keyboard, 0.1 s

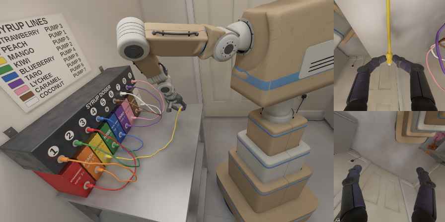R 696 324 954, 0 100 0, -97 0 -25, 126, tips 0 -74 146, 0 74 147. L -39 510 721, 16 91 38, -93 1 36, 10, tips 0 13 146, 0 -13 147. Base. Camera 609, -13 57 81, 98 22 0

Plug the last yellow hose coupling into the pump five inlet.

L> a15 r11 s14 q4 x10 thumb 0 -2 -1 index 0 2 -1
